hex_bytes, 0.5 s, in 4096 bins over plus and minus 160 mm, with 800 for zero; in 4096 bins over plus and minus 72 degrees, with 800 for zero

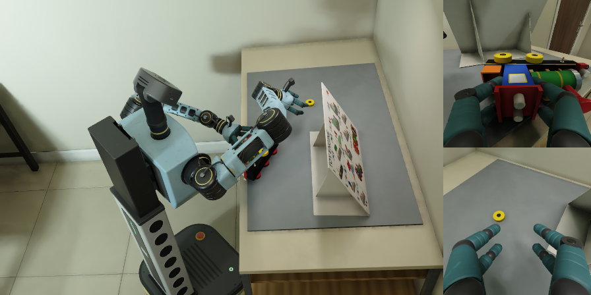R 151 1327 1464, 65 68 35, 49 -1 -87, 52, tips 19 -34 131, 19 34 131, -19 34 131, -19 -34 131. L -49 1387 1316, 79 19 -58, -58 -3 -81, 38, tips 19 27 131, 19 -27 130, -19 -27 131, -19 27 131. Base. Camera 2213, -9 72 68, 99 13 0

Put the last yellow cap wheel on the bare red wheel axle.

9BE60EC1698D8806C589E8008008008008008008008008008008008007FE7FB7FD800800800CBA800800800800800800800800800800800800800800800
